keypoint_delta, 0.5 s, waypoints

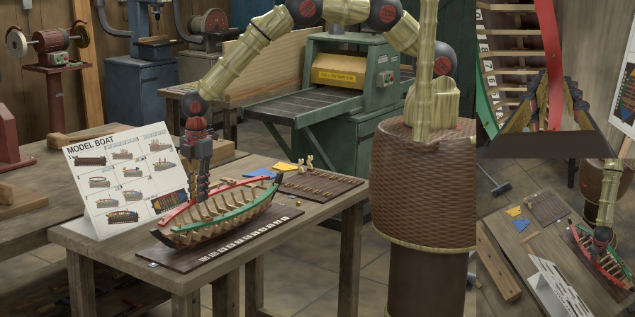R -124 717 1977, 1 100 1, -80 0 60, 24. Camera 828, 0 29 96, 100 0 0

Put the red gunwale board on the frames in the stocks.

R500512501492499503507499492
